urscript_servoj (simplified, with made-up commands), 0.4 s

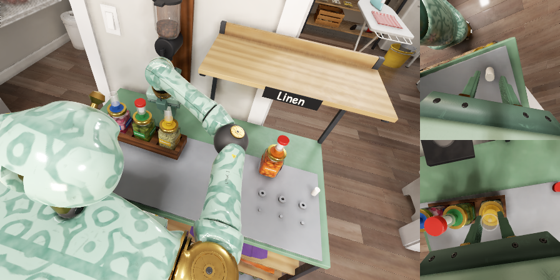R joints 104 1 -77 70 114 -119 103, 585 37 217, 26 2 -96, 7 -100 0, 33. L joints 69 86 -72 133 108 -98 -136, 350 363 60, 1 1 -100, 55 84 1, 43. Torso joints 256. Base. Camera 0 -220 802, 65 9 -75, 26 -96 11
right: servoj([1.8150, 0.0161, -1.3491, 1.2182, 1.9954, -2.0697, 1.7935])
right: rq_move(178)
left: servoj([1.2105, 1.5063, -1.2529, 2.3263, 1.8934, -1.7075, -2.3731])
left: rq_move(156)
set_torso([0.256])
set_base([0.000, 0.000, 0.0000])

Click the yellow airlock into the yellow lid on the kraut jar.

right: servoj([1.7457, 0.0400, -1.3160, 1.2502, 1.9262, -2.0272, 1.6093])
right: rq_move(202)
left: servoj([1.1904, 1.4942, -1.2649, 2.3132, 1.8550, -1.6832, -2.3813])
set_base([0.000, 0.000, 0.0002])
